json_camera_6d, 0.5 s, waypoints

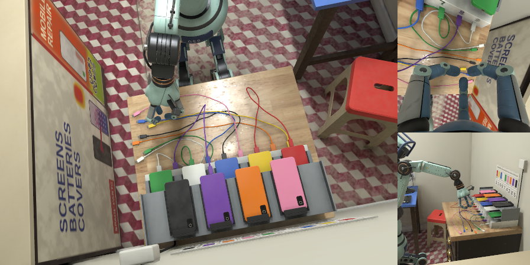R -112 -46 974, -11 62 78, -99 -11 -6, 16, tips 0 -16 132, 14 8 133, -14 8 133. Base. Camera 1054, -7 -28 -96
{"arm": {"position": [-0.112, -0.046, 0.974], "rotation": [-0.050, 0.777, -0.628, -0.992, -0.111, -0.058], "gripper": 0.016, "thumb": [0.000, -0.016, 0.132], "index": [0.014, 0.008, 0.133], "middle": [-0.014, 0.008, 0.133]}, "base": [0.000, 0.000, 0.000]}

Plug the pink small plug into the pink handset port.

{"arm": {"position": [-0.184, -0.087, 1.048], "rotation": [-0.382, 0.767, -0.515, -0.903, -0.430, 0.030], "gripper": 0.016, "thumb": [0.000, -0.016, 0.133], "index": [0.014, 0.008, 0.132], "middle": [-0.014, 0.008, 0.133]}, "base": [0.000, 0.000, 0.000]}
